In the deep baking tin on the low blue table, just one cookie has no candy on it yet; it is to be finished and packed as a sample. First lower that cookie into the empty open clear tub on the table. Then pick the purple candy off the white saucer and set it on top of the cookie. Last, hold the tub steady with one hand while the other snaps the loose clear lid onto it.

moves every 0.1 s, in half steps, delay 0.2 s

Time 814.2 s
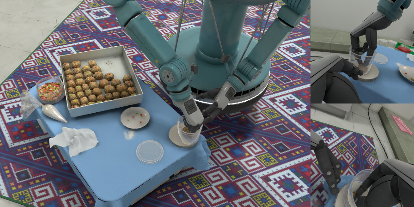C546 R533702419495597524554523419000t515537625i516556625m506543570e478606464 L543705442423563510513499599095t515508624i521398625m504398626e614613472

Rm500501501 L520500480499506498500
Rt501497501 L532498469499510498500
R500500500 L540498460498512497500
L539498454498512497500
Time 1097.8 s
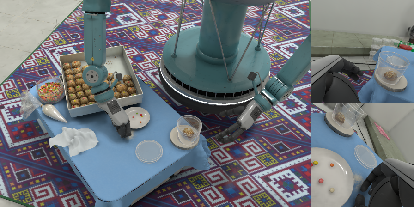C546 R476714420500600497558497419002t517534606i518560608m506544574e466605473 L560705422427565519525500597092t515507624i521400625m504400625e631612452

hold
hold
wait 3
R500504500
R500506500
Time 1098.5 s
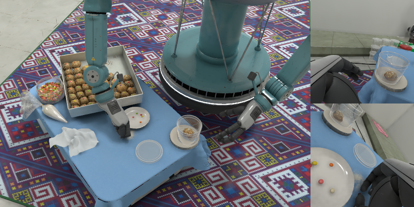C546 R476715420500600497557497418002t517534606i518560608m506544574e466605473 L560705422427565519525500597092t515507624i521400625m504400625e631613452

hold
R500502500
hold
hold
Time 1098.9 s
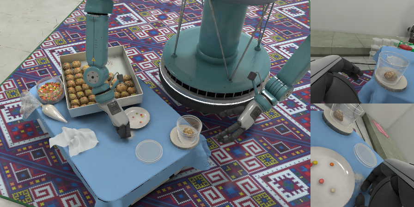C546 R476715420500600497557497418002t518534606i518559607m506544574e468605472 L560705422427565519525500597092t515507624i521400625m504400625e631612452

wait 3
Rt500505500i500496500
hold
Ri500496500
Ri500496500
Ri500496500
Rt500498500i500499500
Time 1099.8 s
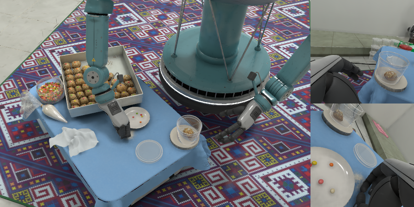C546 R476715420500600497557497418000t518539606i519556607m506543574e468605472 L560705422427565519525500597092t515507624i521400625m504400625e631613452

Rt500498499m500500498
Rt500501499i500498499m500500497
Rm500500497
Rm500500497
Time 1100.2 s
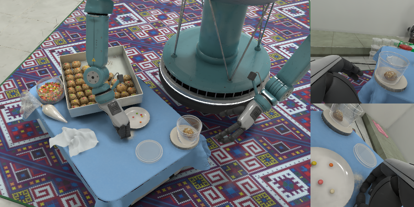C546 R476715420500600496557497418000t517537606i519555607m506543573e468605472 L560705422427565519525500597092t515507624i521400625m504400625e631613452

hold
hold
hold
hold
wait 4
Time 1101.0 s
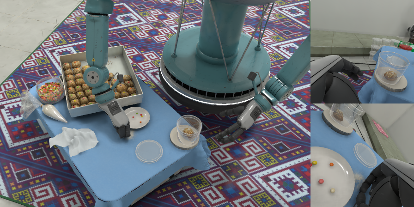C546 R476715420500600497557497418000t517538606i519554607m506544570e468605472 L560705422427565519525500597092t515507624i521400625m504400625e631612452

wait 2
R500502503498500501500
hold
R500500500
R500498500501500502500
R500496500
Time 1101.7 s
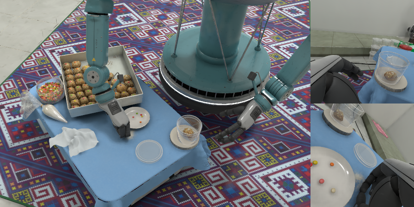C546 R476715420500600496557497418000t517538606i519554607m506544570e468606472 L560705422427565519525500597092t515507624i521400625m504400625e631613452

R500494500
R500492500
R500490500
R500488500i500499500
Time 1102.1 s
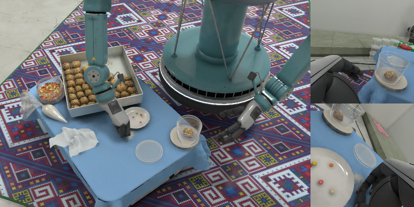C546 R476714420499600496557498418000t517539606i519553607m506543569e465605474 L560705422427565519525500597092t515507624i521400625m504400625e631613452

R500486500
hold
hold
hold
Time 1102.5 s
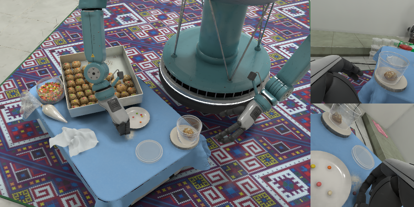C546 R476712420499600496557498418000t517539606i519553607m506543569e461603476 L560705422427565519525500597092t515507624i521400625m504400625e631612452

hold
R503500500500498500500t500499500i500502500m500500501
R504500502500496500500t500497501i499505501m500500502
R506500501500496500500t500495501i499507501m500501503
R504500502500496500500m500500502
R506500501500494500500m500500502
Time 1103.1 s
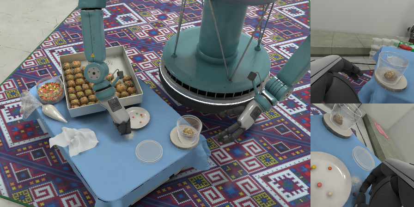C546 R476712421499600496559498419000t517537606i518557608m506543571e461603475 L560705422427565519525500597092t515507624i521400625m504400625e631612452

R504500502m500500502
hold
R501500502500498500500
hold
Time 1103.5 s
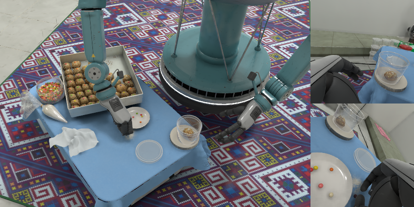C546 R477712421499600496561498421003t517534606i518560608m506544574e461603475 L560705422427565519525500597092t515507624i521400625m504400625e631612452

hold
R501502502502500499500
R501506502
R500508500
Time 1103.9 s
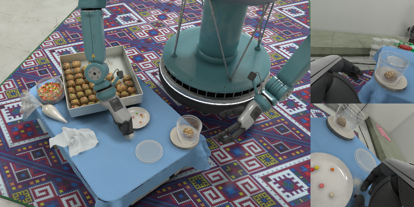C546 R477712421499600497562498421003t517534607i518560608m506544574e461603475 L560705422427565519525500597092t515507624i521400625m504400625e631612452

R502510499
R503510500
R501508502
R500506500
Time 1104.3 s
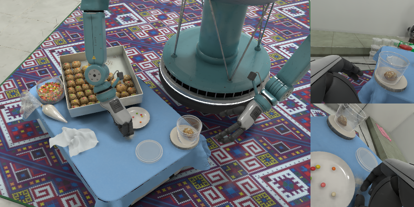C546 R477714421500600497562498421003t517534607i518560608m506544574e464604473 L560705422427565519525500597092t515507624i521400625m504400625e631613452

hold
hold
hold
hold
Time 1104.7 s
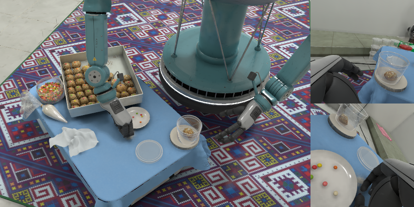C546 R478715421500600497562498421003t517534607i518560608m506544574e466605473 L560705422427565519525500597092t515507624i521400625m504400625e631612452

R500504500
R500506500
R500504500
hold
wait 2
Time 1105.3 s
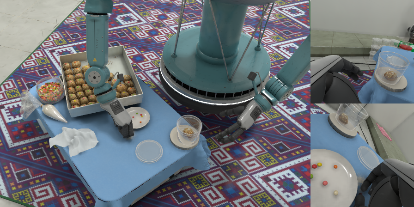C546 R477715421500600497562498421003t517534606i518560608m506544574e467605472 L560705422427565519525500597092t515507624i521400625m504400625e631612452

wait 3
Rt501501500
R498500501
hold
hold
Rt499500500
hold
R500502500i500499500
Rt500499500
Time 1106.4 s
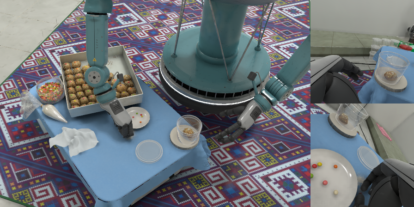C546 R477715421500600497562498421002t518535606i518560608m506544574e467605472 L560705422427565519525500597092t515507624i521400625m504400625e631613452

hold
R501502502
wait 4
R500500503
Ri500501501
hold
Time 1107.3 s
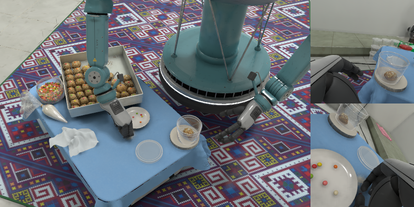C546 R477715421500600497562498421002t517534606i518559608m506544574e467605472 L560705422427565519525500597092t515507624i521400625m504400625e631613452

hold
hold
R502502499
hold
hold
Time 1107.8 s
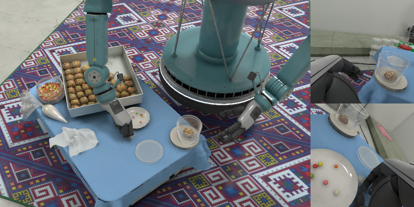C546 R477715421500600497562498421003t518534606i518559608m506544574e467605472 L560705422427565519525500597092t515507624i521400625m504400625e631612452

R501502502i499501501
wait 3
Rt500505500i500496500
hold
Ri501495500
Ri500495500
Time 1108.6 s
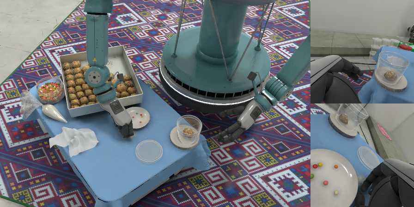C546 R478715421500600497562498421000t518537606i518557608m506544574e467605472 L560705422427565519525500597092t515507624i521400625m504400625e631613452

R498502501500502500500
Rt500498499i500500499
R498504501500500500500m500500498
Rt500501499i500498499m500500497
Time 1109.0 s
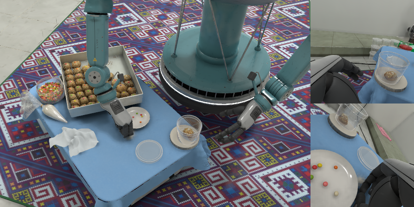C546 R478715421500600497561497421000t517538606i519554608m506544574e467605472 L560705422427565519525500597092t515507624i521400625m504400625e631612452

hold
Rm500500497
hold
hold
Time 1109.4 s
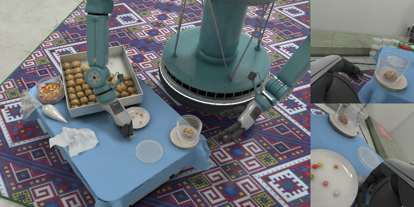C546 R478716421500600497561497421000t517538606i519553607m507544571e468605472 L560705422427565519525500597092t515507624i521400625m504400625e631612452

hold
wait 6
R498502501500500503500
R498500501
hold
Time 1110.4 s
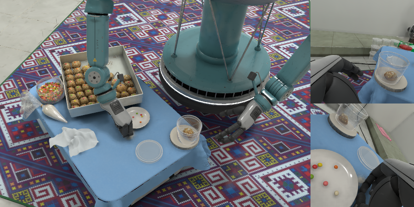C546 R478716421500600496561497421000t517538606i519553607m507544569e467605472 L560705422427565519525500597092t515507624i521400625m504400625e631613452

R498498501
R500496500
R502494499
R500494500
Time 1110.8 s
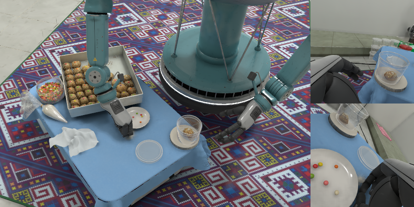C546 R477715421499600496561498421000t517538606i519553607m507544569e466605473 L560705422427565519525500597092t515507624i521400625m504400625e631613452

R500492500
R500492500
hold
R500498500
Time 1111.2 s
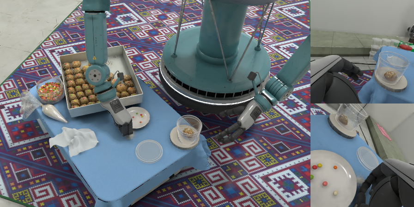C546 R477714421499600496561498421000t517538606i519553607m507544569e463604474 L560705422427565519525500597092t515507624i521400625m504400625e631612452

hold
hold
R503498498
R505494494
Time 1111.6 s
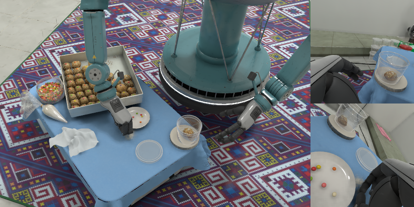C546 R477713421499600496561498421000t517538606i519553607m507544569e463604474 L560705422427565519525500597092t515507624i521400625m504400625e631612452

R507490490500502500500
R512488486499506498500
R517484483499508498500
R520482480502512499500
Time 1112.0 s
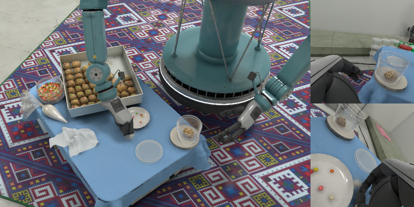C546 R479712420499600496561498420000t517538606i519553607m507544569e461603475 L560705422427565519525500597092t515507624i521400625m504400625e631612452

R523482481502518499500
R525486484500524500500
R529492489500528500500
R530496490500528500500
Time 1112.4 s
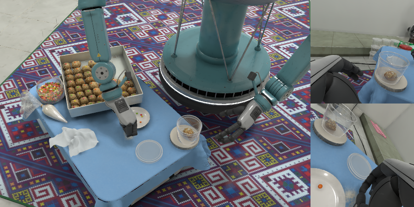C546 R483708416500600497551497414000t517538606i519553607m507544569e459601475 L560705422427565519525500597092t515507624i521400625m504400625e631612452

R534500495500530500500
R536504501498532501500
R538506504498534501500
R536508508500534500500
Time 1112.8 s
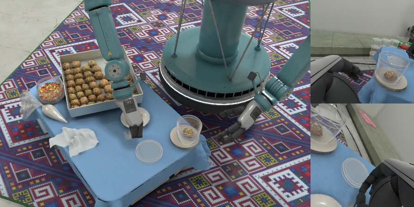C546 R490708414499600497532498405000t517538606i519553607m507544569e464605480 L560705422427565519525500597092t515507624i521400625m504400625e631613452

R535508511500532500500
R535508511500532500500
R535506511498532501500
R537504513498530501500
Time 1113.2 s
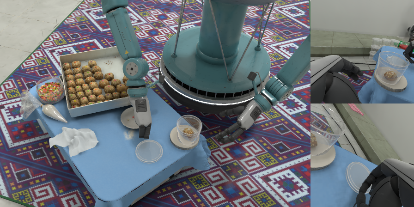C546 R497709416498600497508498400000t517538606i519553607m507544569e475611488 L560705422427565519525500597092t515507624i521400625m504400625e631613452

R535502514500528500500e550512518
R534502512500528500500e545508511
R531500509500526500500
R530500510500524500500
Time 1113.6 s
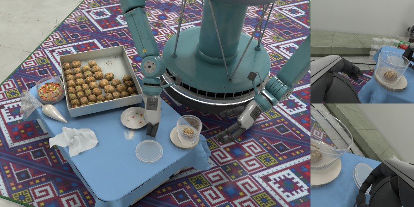C546 R505710419498600498486497401000t517538606i519553607m507544569e486614492 L560705422427565519525500597092t515507624i521400625m504400625e631612452

R527500510500520500500
R524500509500518500500
R519500506500516500500
R516500505501512502500
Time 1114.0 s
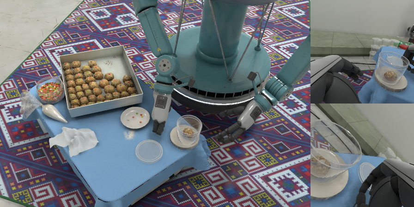C546 R511710421497600498470497405000t517538606i519553607m507544569e494614494 L560705422427565519525500597092t515507624i521400625m504400625e631612452

R512500503501508502500
R507500502500506500500
hold
hold
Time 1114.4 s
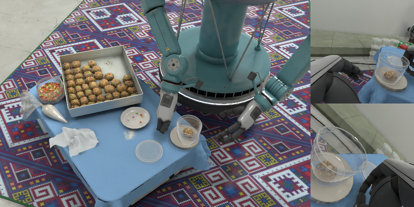C546 R514710422497600499462498408000t517538606i519553607m507544569e498615494 L560705422427565519525500597092t515507624i521400625m504400625e631612452

R500500500
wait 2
R502500499
R505500496
R508500494
R511502495
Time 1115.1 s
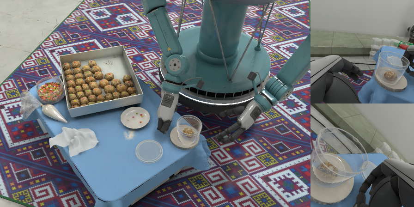C546 R514710422497600499461498408000t517538606i519553607m507544569e498615493 L560705422427565519525500597092t515507624i521400625m504400625e631612452

R512502493
R514502492
R512502493
R512500493
